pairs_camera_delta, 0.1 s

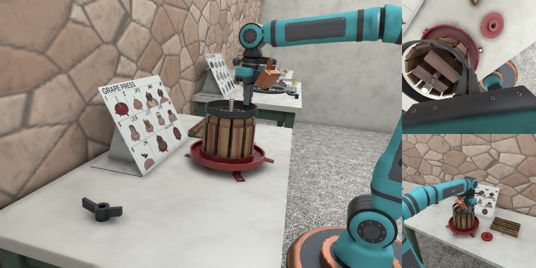R 167 -117 1080, -5 95 30, 73 -17 66, 2. Base. Camera 418, 5 -95 -30

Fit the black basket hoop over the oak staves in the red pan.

position x=-3 y=+16 z=+6 rotation rx=-0.4 ry=+0.0 rz=-0.3 grip=-2
